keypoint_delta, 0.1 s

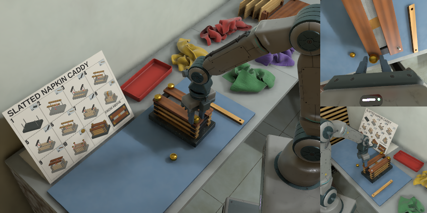R 126 948 832, -1 100 0, 84 0 55, 35. Base. Camera 1091, 0 73 68, 100 0 0

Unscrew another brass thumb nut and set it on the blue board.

R500500500491500526509500475 B500500500
